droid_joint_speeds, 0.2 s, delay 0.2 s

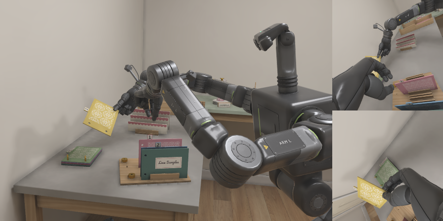R joints 114 62 -95 92 -83 47 -55, 655 -260 188, 47 85 -24, 46 -47 -75, 0, tips 15 41 124, 23 53 125, 6 52 126, -11 42 56, -22 42 51. L joints 94 23 -52 88 98 -74 -8, 526 -28 226, -4 -31 -95, -29 91 -28, 13, tips 15 -33 124, 23 -61 125, 6 -61 125, -10 -40 66, -21 -39 60. Torso joints 164. Base. Camera 633 942 477, -15 -96 -23, -99 15 4

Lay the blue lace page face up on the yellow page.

[-0.32, -0.60, 0.11, -1.25, 0.61, 0.57, -0.19, 1.00, 0.000, 0.000, 0.000, 0.000, 0.000, 0.000, 0.000, 0.000, 0.000, 0.000, 0.000, 0.000, 0.000, 0.000, 0.000, -0.22, 0.07, -0.03, 0.13, -0.03, 0.01, -0.29, 0.86, 0.000, 0.000, 0.000, 0.000, 0.000, 0.000, 0.000, 0.000, 0.000, 0.000, 0.000, 0.000, 0.000, 0.000, 0.000, 0.000, 0.000, 0.000, 0.00]
